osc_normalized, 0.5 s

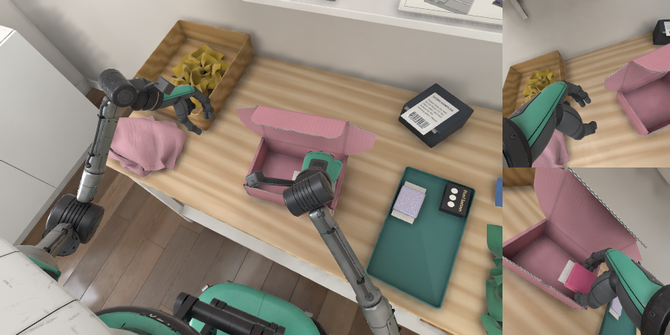R 484 -133 121, 0 0 -100, 100 7 0, 49, tips 15 13 124, 24 77 125, 7 77 125, -10 43 56, -22 42 51. L 541 162 189, -16 -34 -93, -99 1 17, 40, tips 15 -20 124, 23 -74 125, 6 -74 125, -10 -40 66, -22 -39 60. Base. Camera 214 -214 776, 36 32 -88, 34 -92 -19

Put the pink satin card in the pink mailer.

[0.186, 0.244, -0.332, 0.003, -0.009, -0.083, 0.28, 0.000, 0.000, 0.000, 0.000, 0.000, 0.000, 0.000, 0.000, 0.000, 0.000, 0.000, 0.000, 0.000, 0.000, 0.000, 0.000, 0.000, 0.000, 0.000, 0.000, 0.000, 0.18, 0.000, 0.000, 0.000, 0.000, 0.000, 0.000, 0.000, 0.000, 0.000, 0.000, 0.000, 0.000, 0.000, 0.000, 0.000, 0.000, 0.000, 0.000]
